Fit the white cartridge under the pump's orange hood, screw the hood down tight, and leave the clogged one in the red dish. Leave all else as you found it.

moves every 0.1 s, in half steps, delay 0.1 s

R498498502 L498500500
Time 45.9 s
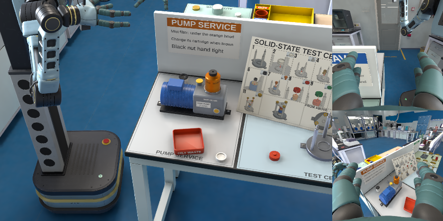C541 R449677581587517546547502412112t519434631i519566631m481566631r481434631e382741559 L469734693475511404403501525112t519566631i519434631m481434631r481566631e410749757

B504500500
B515500500
L500500502 B529500500
B539501500
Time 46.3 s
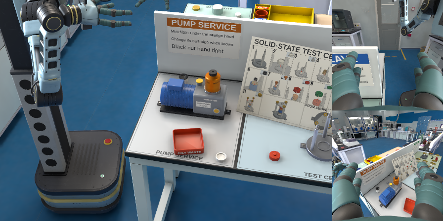C541 R451677581587517546547502412112t519434631i519566631m481566631r481434631e385741559 L472733693476511404403501525112t519566631i519434631m481434631r481566631e413749756

R514504501 B542501500
R506502501 B538501500
B527500500
B513500500
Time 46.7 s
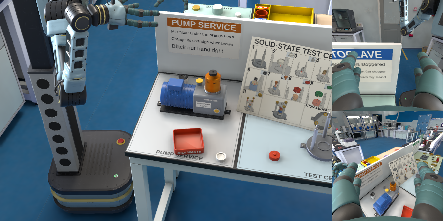C541 R474678580587518547547503412112t519434631i519566631m481566631r481434631e404741558 L494735693475510404403500525112t519566631i519434631m481434631r481566631e432749756

hold
hold
hold
hold
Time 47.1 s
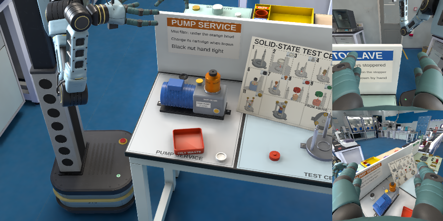C541 R470677580587517546547502412112t519434631i519566631m481566631r481434631e405742558 L491733692476511404403501525112t519566631i519434631m481434631r481566631e432749757

hold
hold
hold
hold
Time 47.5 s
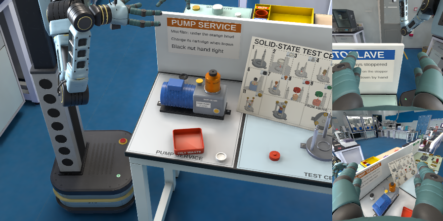C541 R472677580587518547547502412112t519434631i519566631m481566631r481434631e405741558 L493734692475511404403500525112t519566631i519434631m481434631r481566631e433749756

hold
hold
hold
Re513502505
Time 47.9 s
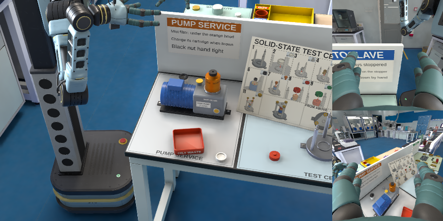C541 R472677580587517546547502412112t519434631i519566631m481566631r481434631e405741558 L492734692475511404403500525112t519566631i519434631m481434631r481566631e433749756

Re529506511
Rt500502500i500498500m500498500r500502500e542508516
R502504504511502509500t500512500i500488500m500488500r500512500
R511514507526508524500e500496496
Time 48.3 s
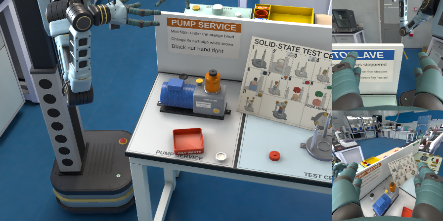C541 R472677580587517547547503412112t519436631i519564631m481564631r481436631e409742560 L492734692476511404403500525112t519566631i519434631m481434631r481566631e433749756

R523530512536512541500t500511500i500489500m500489500r500511500
R536546517537516553500t500511499i500490499m500490499r500510499
R548558520534518559500t500511500i500489500m500489500r500511500
R556566523532522561500t500511500i500489500m500489500r500511500
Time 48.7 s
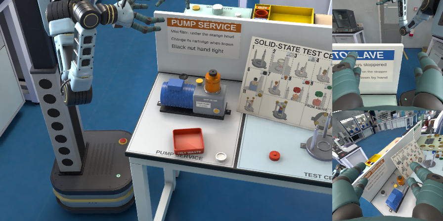C541 R477683582584530545536532412081t519452631i519550631m481550631r481450631e408741558 L492734692476511404403500525112t519566631i519434631m481434631r481566631e433749756

R558570523530526564500t500512500i500488500m500488500r500512500
R558572523528530564500t500512500i500489500m500489500r500511500
R559572525526532562500t500512500i500489500m500489500r500511500
R559572525524536560500t500512500i500488500m500488500r500512500
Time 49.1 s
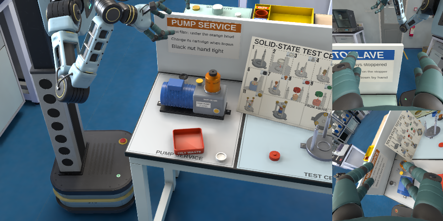C541 R488697586574553540505556417054t519467631i519537631m481537631r481463631e407732552 L492734692476511404403500525112t519566631i519434631m481434631r481566631e433749756

R559572527520538560500t500505500i500488500m500488500r500512500e523404462
R559572525517542559500t500506500i500494500m500494500r500506500e537404470
R560572521515546557500i500494500m500494500r500506500e566436494
R560572517515550555500t500507498i500491497m500491497r500509497e592480522
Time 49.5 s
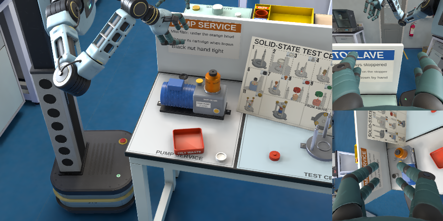C541 R499710591559574533465560428033t519476631i519526632m481526632r481474632e410717545 L492734692476511404403500525112t519566631i519434631m481434631r481566631e433749756

R560570521511552553500t500501500i500498500m500498500r500502500
R561570527507554552500i500499500m500499500r500501500
R561570529503554550500
R561570531500556548500i500501500m500501500
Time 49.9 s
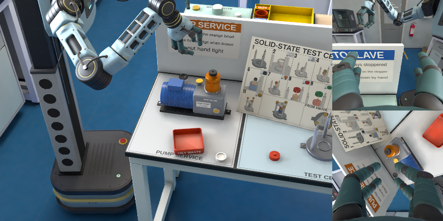C541 R511725594538590521423543453027t519478631i519522631m481522631r481478631e432716553 L492734692476511404403500525112t519566631i519434631m481434631r481566631e433749756

R561570531496558547500e593490572
R561572529492558545500e587472570
R561570527490560543500e581468577
R558568523488560539500
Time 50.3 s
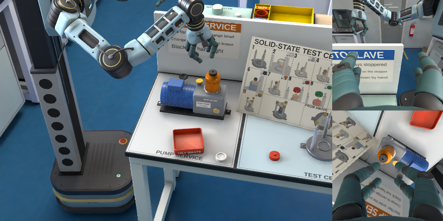C541 R520737598518598511404520480028t519478631i519522631m481522631r481478631e444715563 L492734692476511404403500525112t519566631i519434631m481434631r481566631e433749756

R548554520489562531500
R534540517490560521500
R517522510493546511500
R507510505496526504500
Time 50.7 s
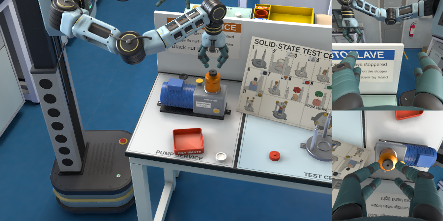C541 R528747601501600501401500516028t519478631i519522631m481522631r481478631e456711577 L493734693476511404403500525112t519566631i519434631m481434631r481566631e432749756

R500500500498510500500
hold
hold
hold
hold
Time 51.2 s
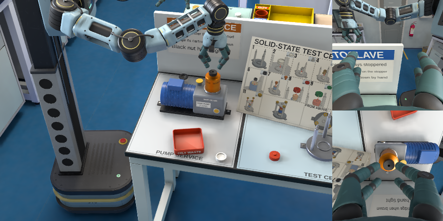C541 R529747601500600500403500523028t519478631i519522631m481522631r481478631e457711580 L492734693475511404403500525112t519566631i519434631m481434631r481566631e432749756

hold
R494498501
hold
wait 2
R498500500500540500500
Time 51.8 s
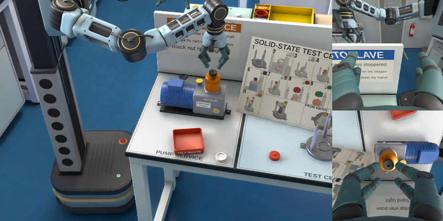C541 R528747601500600500403500523028t519478631i519522631m481522631r481478631e457711579 L492734693475511404403500525112t519566631i519434631m481434631r481566631e432749756

R498500500500580500500
R496500500500610500500
R496502500500618500500
R496502500500618500500
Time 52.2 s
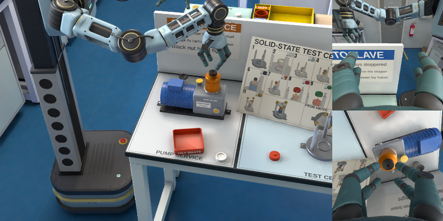C541 R528747601500600500424500565028t519478631i519522631m481522631r481478631e457712580 L492734693475511404403500525112t519566631i519434631m481434631r481566631e432749756

R496502500500618500500
R496500500500618500500
R496500500500620500500
R496502500500620500500e502500504
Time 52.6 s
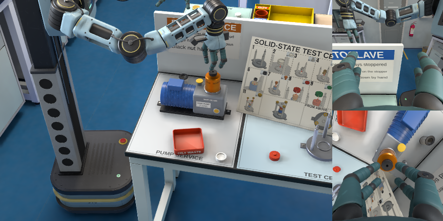C541 R528748602500600500478500597028t519478631i519522631m481522631r481478631e457714581 L492734693475511404403500525112t519566631i519434631m481434631r481566631e432749756

R496502498500620500500
R498502498500618500500e502496502
R496504498500612500500t500501500i500499500m500499500
R496510500500578500500t500506498i500492498m500492498r500509498
